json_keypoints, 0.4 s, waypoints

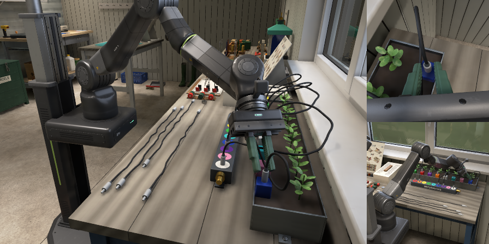R 716 -443 968, 25 -66 -71, -93 -36 0, 19. Base. Camera 678 -957 1278, -24 89 -39, 97 25 -1
{"arm": {"points": [685.7, -363.6, 1053.4, 734.0, -435.5, 968.1, 697.2, -449.5, 968.2]}, "base": [0.0, 0.0, 0.000]}

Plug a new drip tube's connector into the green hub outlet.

{"arm": {"points": [636.3, -281.7, 1174.1, 678.2, -343.0, 1077.7, 640.9, -355.5, 1077.6]}, "base": [0.1, 0.0, 0.000]}
